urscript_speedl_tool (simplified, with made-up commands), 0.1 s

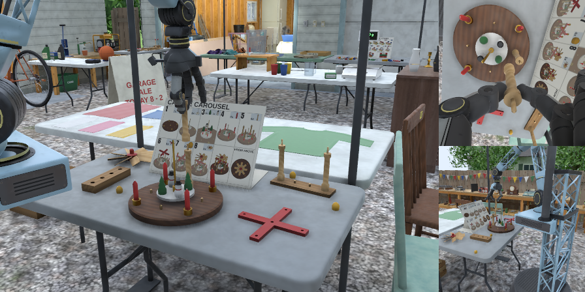R -113 265 1263, 3 100 6, 29 -6 95, 10, tips 0 -18 174, 30 103 174, 0 16 176, -30 95 176. Base. Camera 578, 0 30 95, 100 1 0

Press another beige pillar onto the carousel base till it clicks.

speedl(in_tool([0.192, -0.089, 0.095, -0.01, 0.03, -0.05]), a=5)
rq_move(255)
set_thumb([0.000, 0.000, 0.000])
set_index([0.000, 0.000, 0.000])
set_middle([0.000, 0.000, 0.000])
set_ring([0.000, 0.000, 0.000])
set_base([0.000, 0.000, 0.00])
